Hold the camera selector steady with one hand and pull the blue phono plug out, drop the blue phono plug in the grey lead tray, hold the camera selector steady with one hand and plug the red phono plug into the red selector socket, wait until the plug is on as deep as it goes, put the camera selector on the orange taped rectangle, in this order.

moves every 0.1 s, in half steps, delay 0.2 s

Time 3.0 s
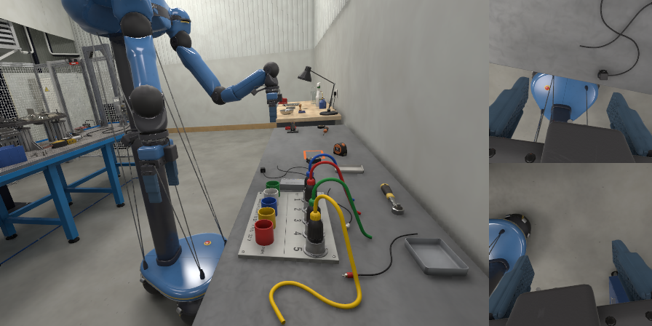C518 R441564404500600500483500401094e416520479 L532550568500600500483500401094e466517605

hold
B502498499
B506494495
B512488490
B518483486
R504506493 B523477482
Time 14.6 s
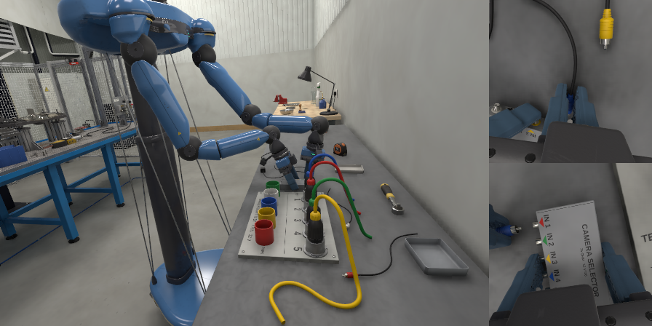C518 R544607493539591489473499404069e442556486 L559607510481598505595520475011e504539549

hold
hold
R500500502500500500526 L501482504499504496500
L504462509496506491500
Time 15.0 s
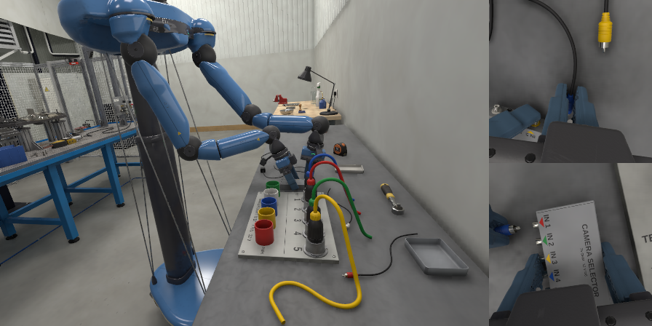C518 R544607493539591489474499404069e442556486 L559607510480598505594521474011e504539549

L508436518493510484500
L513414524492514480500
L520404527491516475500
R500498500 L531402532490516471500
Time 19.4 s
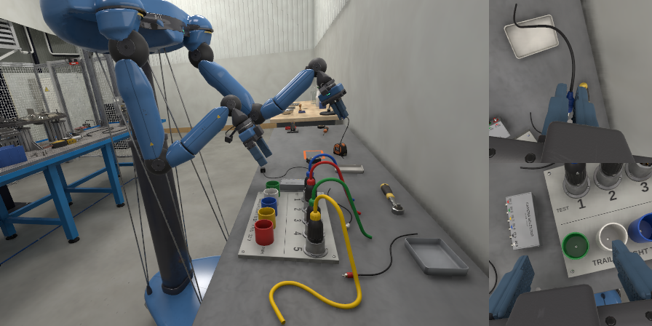C518 R514571468548586486473500404094e418560459 L600546513544588484566456440011e510538541

B519441501
B520438500
B521435500
B522434501
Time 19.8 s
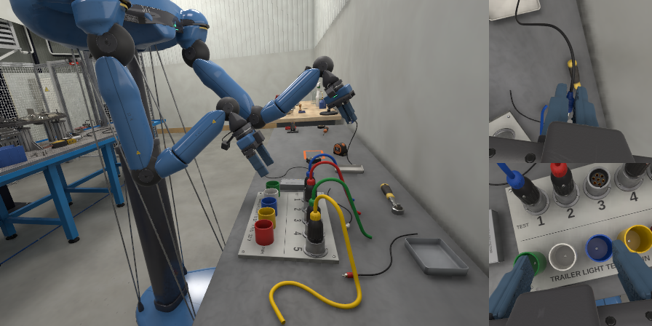C518 R512571441548586486474500404094e417560432 L598546486544588484567456440011e508538514

B522433501
B522433501
B521435501
B520437501
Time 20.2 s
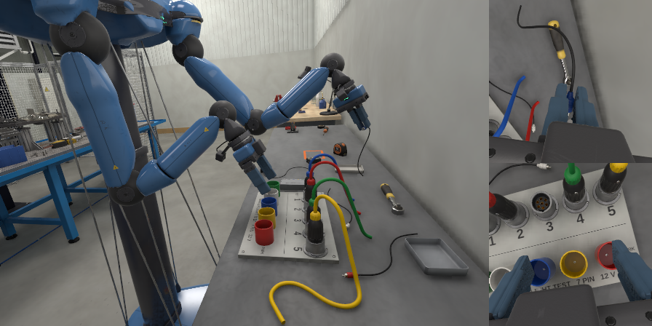C518 R510571406548586487474500403094e415560401 L597546452544588485567456440011e507538483

B520439501
B519443501
B517448500
B515453500
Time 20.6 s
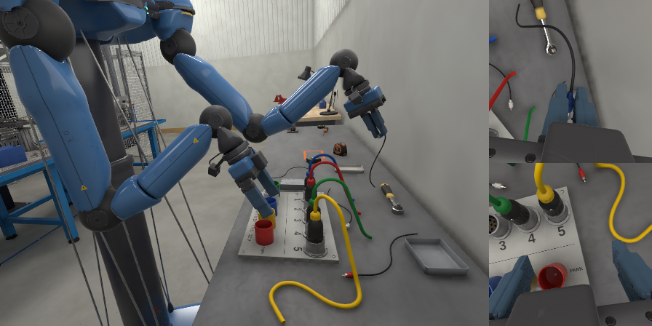C518 R509571382549586487474500403094e414560373 L595546427544588485567456440011e505538455

B514458501
B512464501
B509471500
B507478500
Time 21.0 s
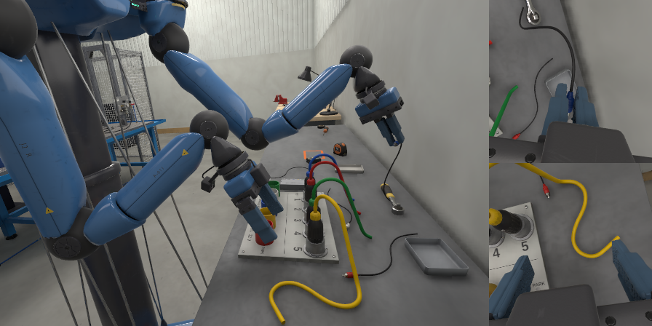C518 R508571362549586487474500403094e413560353 L594546408544588485567456440011e504538436

B505485500
B502492500
hold
hold
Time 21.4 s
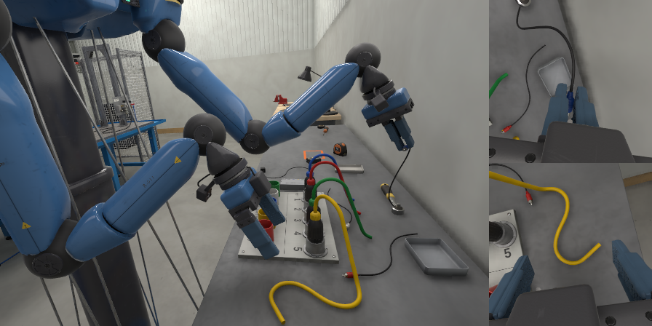C518 R507571354549586487474500403094e412560345 L594546400544588485567456440011e503538428

hold
hold
hold
hold
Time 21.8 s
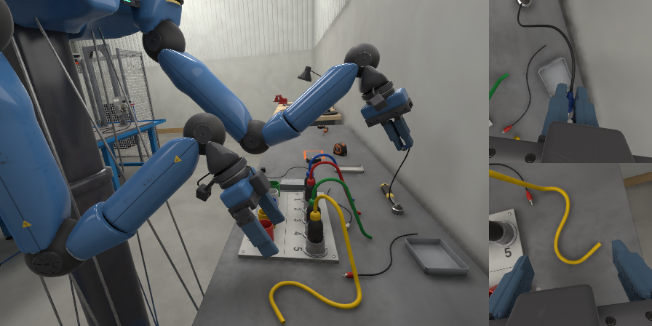C518 R507571356549586487474500403094e412560346 L593546401544588485567456440011e503538428

hold
hold
hold
hold
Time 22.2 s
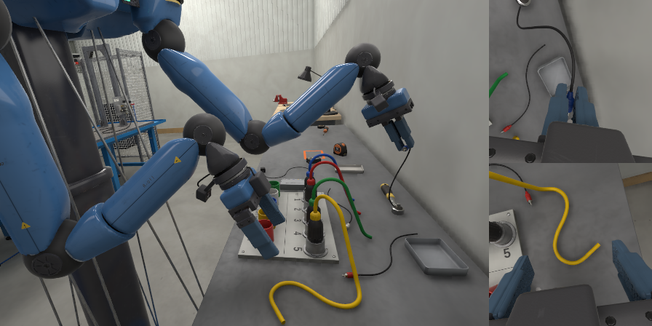C518 R507571355549586487474500403094e412560346 L593546401544588485567456440011e503538428

hold
hold
hold
hold
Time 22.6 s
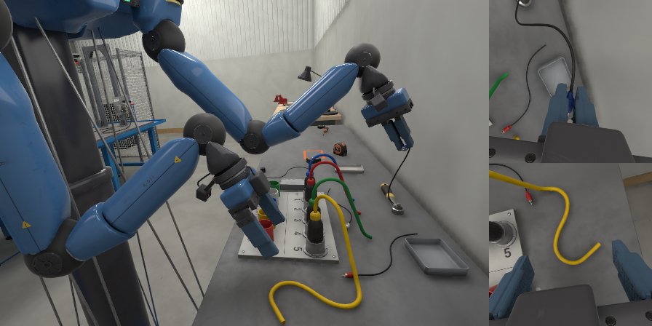C518 R507571355549586487474500403094e412560346 L594546401544588485567456440011e503538428

hold
hold
hold
hold
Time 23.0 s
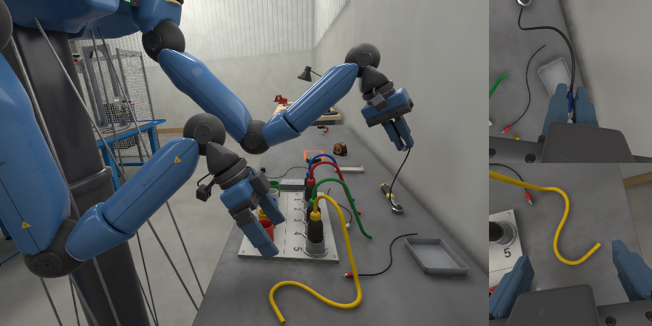C518 R507571355549586487474500403094e412560346 L593546401544588485567456440011e503538428

hold
hold
hold
hold
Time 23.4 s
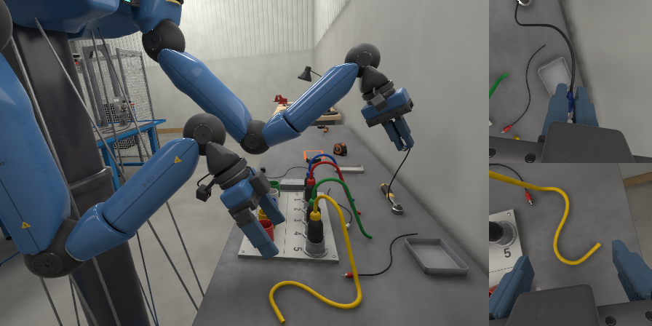C518 R507571355549586487474500403094e412560346 L593546401544588485567456440011e503538428

hold
hold
hold
hold
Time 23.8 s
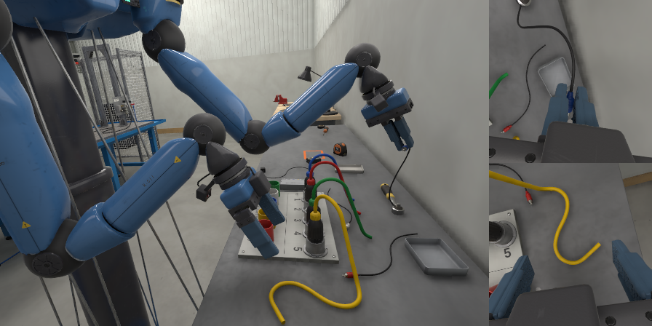C518 R507571355549586487474500403094e412560346 L593546401544588485567456440011e503538428

hold
L502512492
L506530485500502498500
L509554471501506496500
L514574460501506496500
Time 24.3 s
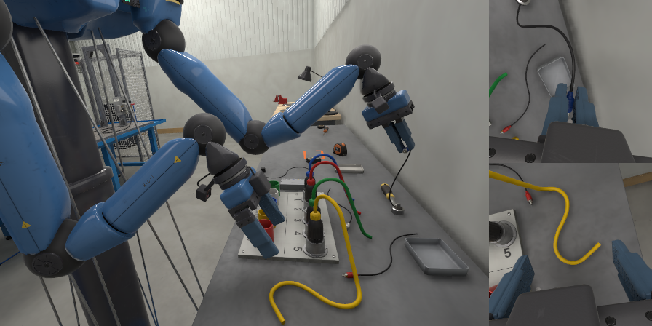C518 R507571355549586487474500403094e412560346 L594549399545588485566456440011e502539428

L515584454501506496500
L515586452501508494500
L516588450499508494500
L515588452499508494500
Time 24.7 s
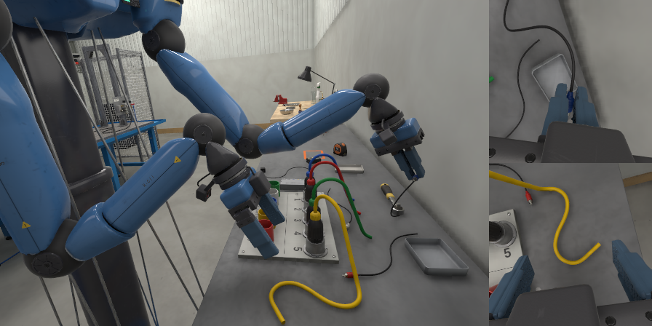C518 R507571355549586487474500403094e412560346 L597567390546587484562455436011e499541425

L515586454501508494500
L514580458501506494500
L510560465499504496500
L505536479499504498500
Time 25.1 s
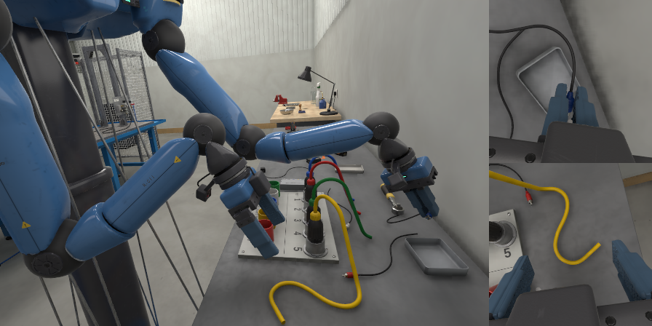C518 R507571355549586487474500403094e412560346 L601586380549585482557453432011e499540422

L502516490
hold
hold
hold
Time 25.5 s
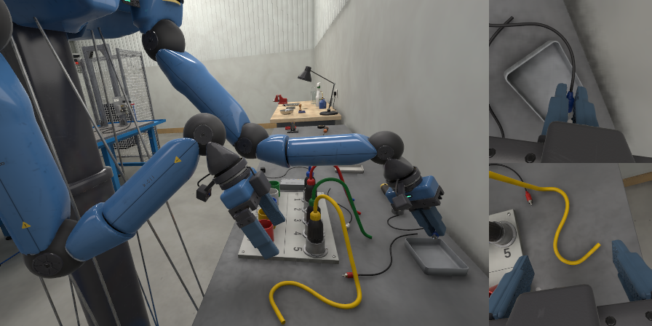C518 R507571355549586487474500403094e412560346 L602591377549585480555452431011e500539421

hold
L500516498
L499532498
L499542498502500499500
L500546500502498499519
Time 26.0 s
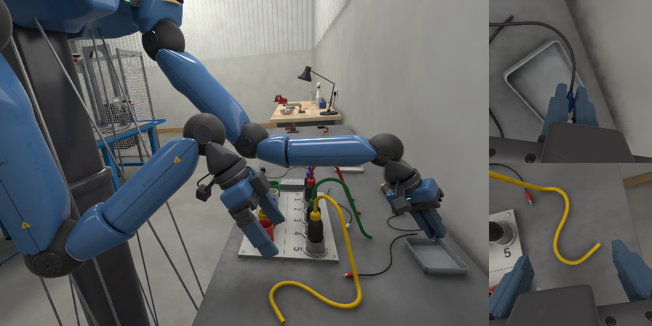C518 R507571355549586487474500403094e412560346 L602595376549585480555452431011e500538421

L500540500
L498526500
L498512500
hold
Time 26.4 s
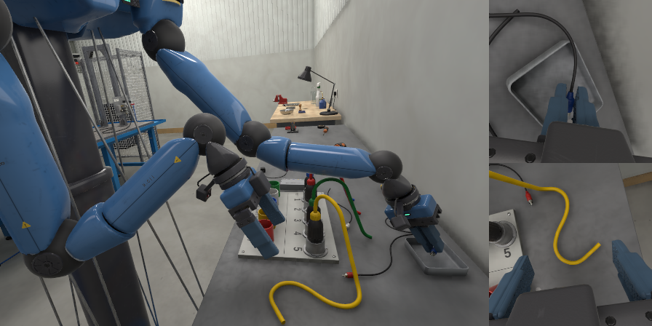C518 R507571355549586487474500403094e412560346 L602603376550585482555453431026e501537419

L500500502
hold
hold
hold
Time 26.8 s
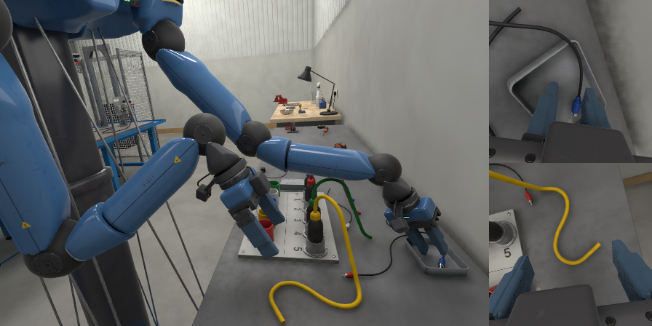C518 R507571355549586487474500403094e412560346 L602604376550585482555453431030e501537420

L500482500
L496464499500502502500
L479456493505506505500
L460458485510510511500
L442472476512516517500
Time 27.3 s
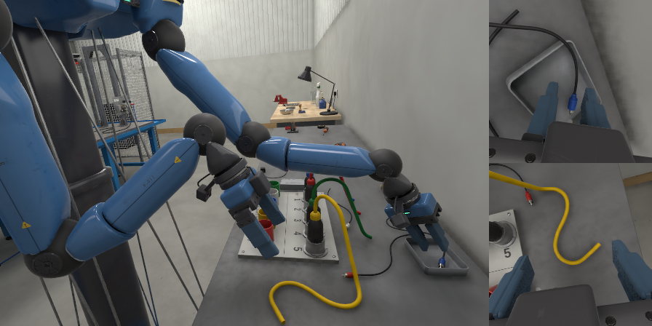C518 R507571355549586487474500403094e412560346 L601599376549585481555454431030e500539420

L428490473515522522500
L421500471517524525500
L421500471517524525500
L422500473514524526500
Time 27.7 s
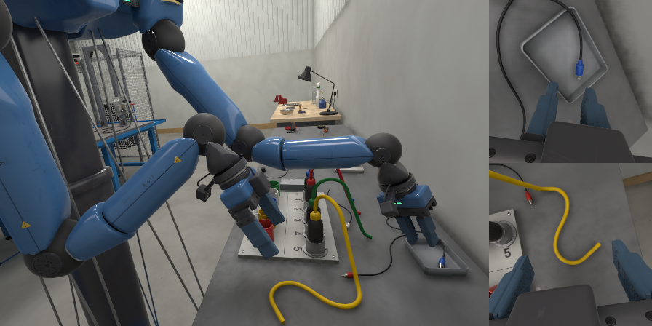C518 R507571355549586487474500403094e412560346 L587594371535593485550468419030e496540417

L422502475514524526500
L424506484512524526500
L427514495510524527500
L430524510508524527500
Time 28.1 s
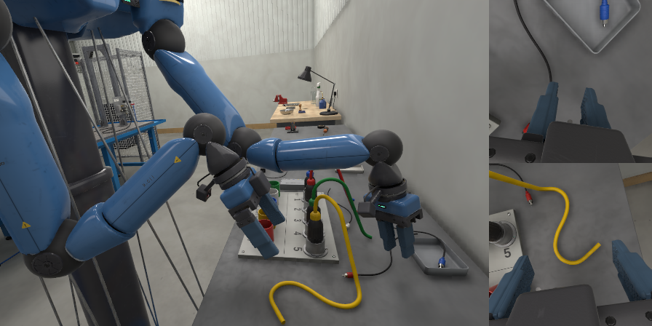C518 R507571355549586487474500403094e412560346 L570594366515599491539486409030e494540414

L436530520507522524500
L452526520506516520500
L470516514503512513500
L484506507
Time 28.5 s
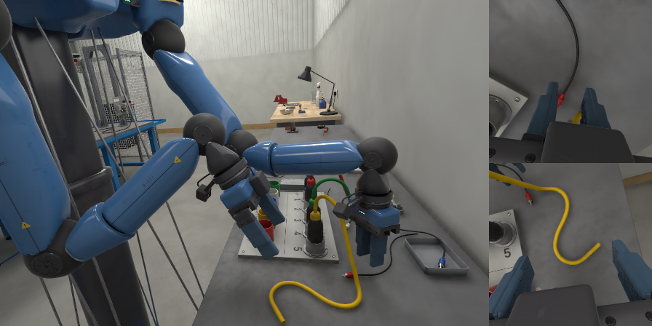C518 R507571355549586487474500403094e412561346 L556600368496600496524497403030e492542415

hold
hold
hold
L499510496502500500500
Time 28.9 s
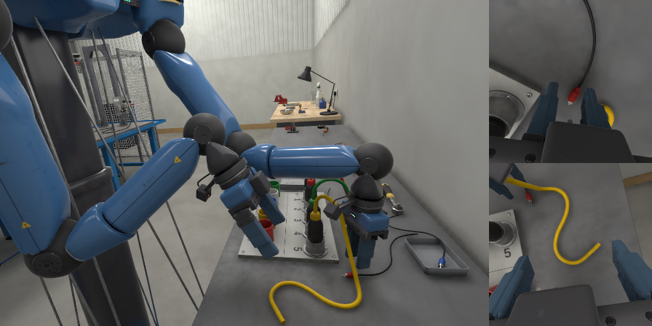C518 R507571355549586487474500403094e412560346 L553601370492600497521499402030e491543415

L496520491
L495524488502498500500
L496524491
L495522495
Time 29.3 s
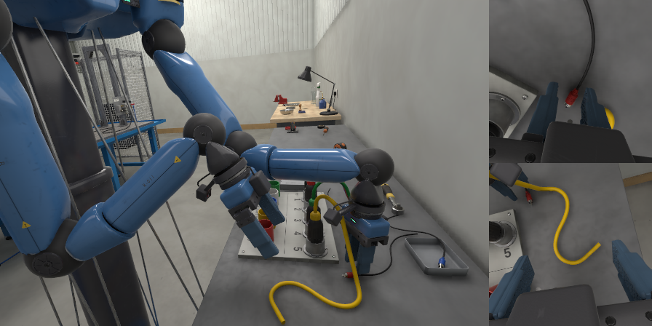C518 R507571355549586487474500403094e412560346 L552605368491600499521501402030e492542414

L494518499
L496510501
hold
hold
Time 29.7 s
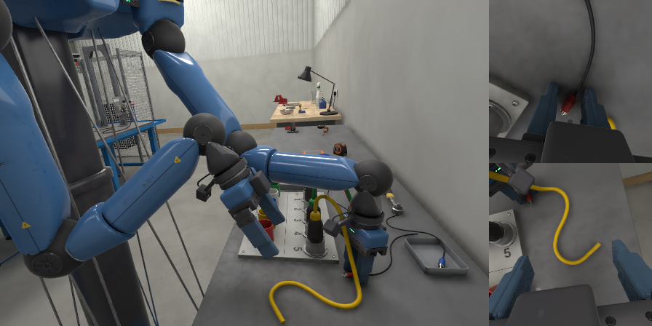C518 R507571355549586487474500403094e412560346 L551608367491600499521501402030e491542413

L500502500
hold
hold
L500502500500500500470
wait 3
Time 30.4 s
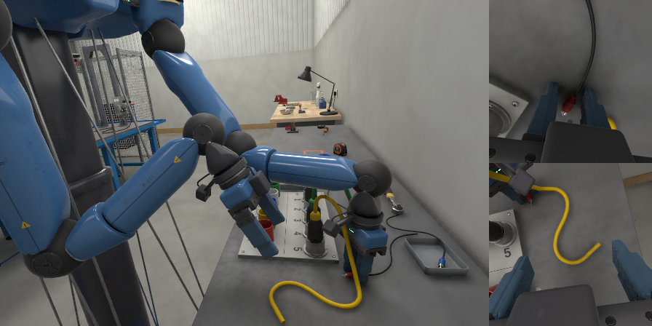C518 R507571355549586487474500403094e412560346 L551608367492600498521500402026e491542413

hold
hold
hold
hold
hold
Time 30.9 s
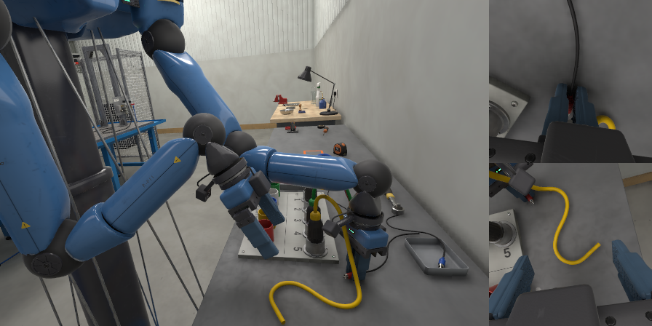C518 R507571355549586487474500403094e412560346 L551608367492600498521500402011e491542413

L505488503
L516472504
L527452498499494496500
L534440494498486491500
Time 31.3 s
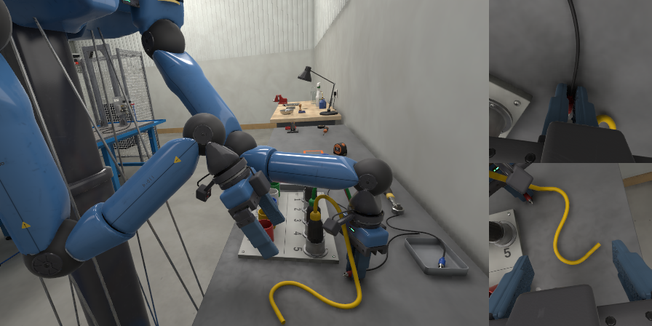C518 R507571355549586487474500403094e412561346 L553606368491600499521500402011e492541413

L540432487495478488500
L543428481493472486500
L540424479492470484500
L536422480490470483500
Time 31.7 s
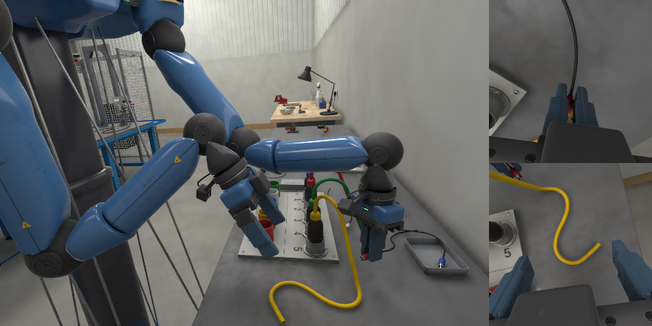C518 R507571355549586487474500403094e412560346 L562591365500600494536495407011e495539412

L530422478490470483500
L522424478489470485500
L516422477487470487500
L512420476487470487500
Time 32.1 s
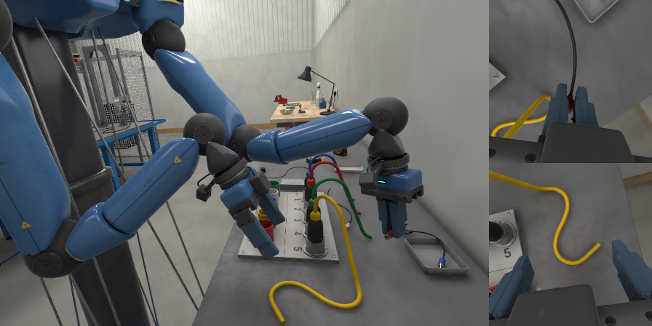C518 R507571355549586487474500403094e412560346 L568574360515598488555482419011e496538411

L509418478487472487500
L507418477485472486500
L509420478482472488500
L509424478484474488500
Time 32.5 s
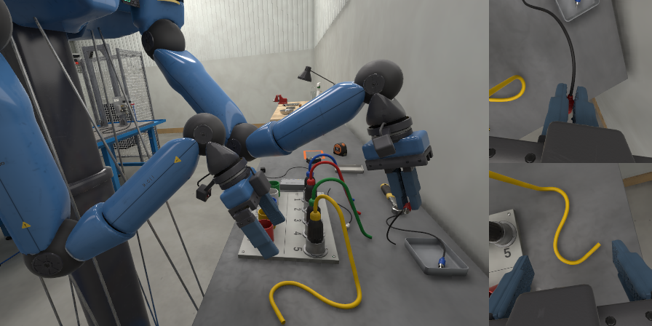C518 R507571355549586487474500403094e412560346 L570556355528594482569467436011e496536408

L506442483488482491500
L502462490491488494500
L501482496
hold
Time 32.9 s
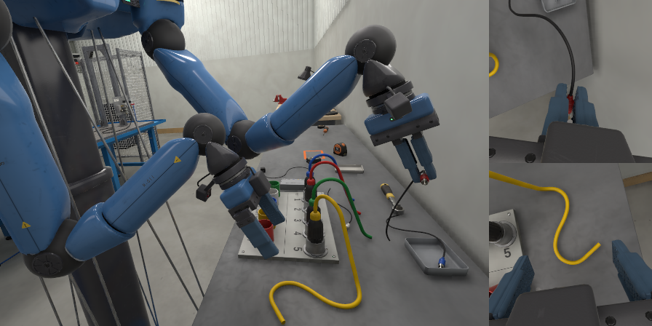C518 R507571355549586487474500403094e412560346 L572543351538590478575456451011e497534405

hold
L500500500
hold
hold
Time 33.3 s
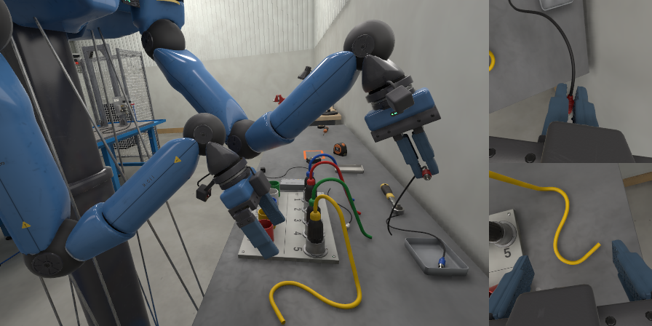C518 R507571355549586487474500403094e412560346 L572543351538590478575456451011e497534405

hold
hold
hold
hold
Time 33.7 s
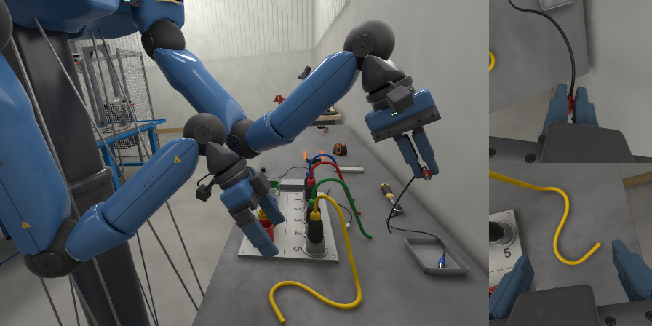C518 R507571355549586487474500403094e412560346 L572543351538590478575456451011e497534405

hold
hold
hold
hold
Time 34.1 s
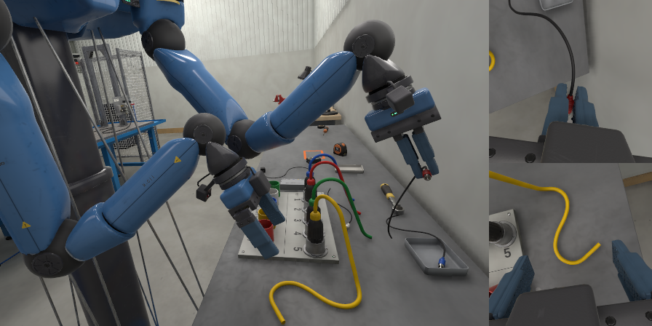C518 R507571355549586487474500403094e412560346 L572543351538590478575456451011e497534405

hold
hold
hold
hold
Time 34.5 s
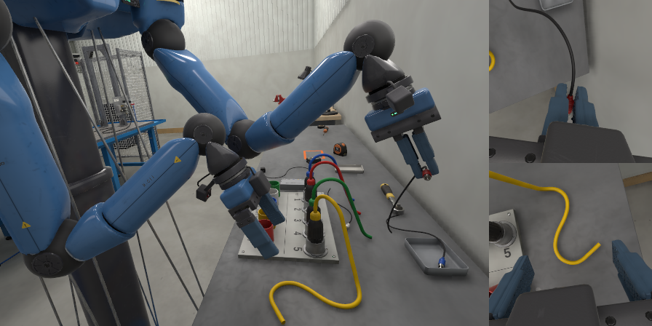C518 R507571355549586487474500403094e412560346 L572543351538590478575456451011e497534405

hold
hold
hold
hold
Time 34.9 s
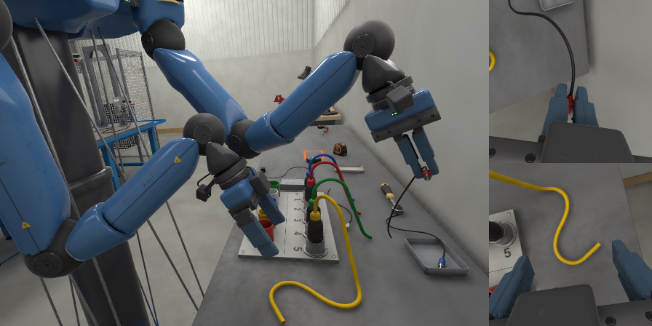C518 R507571355549586487474500403094e412560346 L572543351538590478575456451011e497534405

hold
hold
hold
B500503500
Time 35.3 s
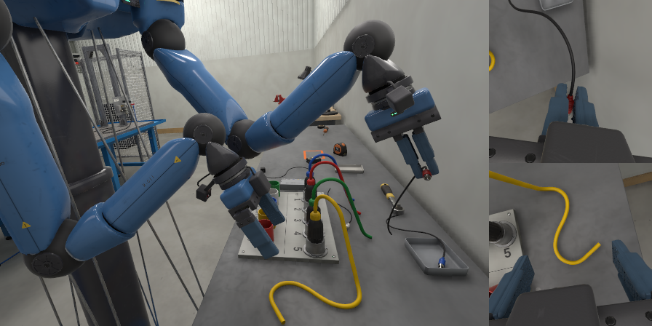C518 R507571355549586487474500403094e412560346 L572543351538590478575456451011e497534405

B500509501
B499516503
B498522504
B498528504
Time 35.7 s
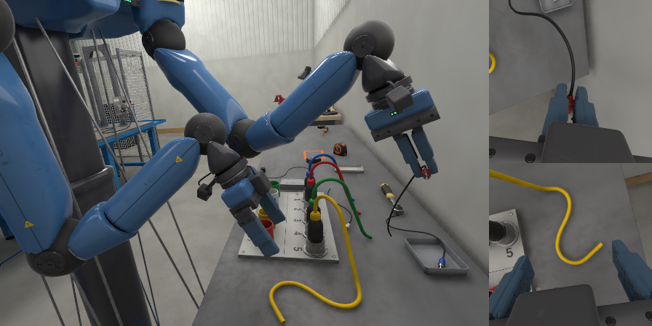C518 R508571358549586487475500403094e413560349 L573543354538590478575456451011e498534409

B499534505
B498538506
B497543507
B497547508
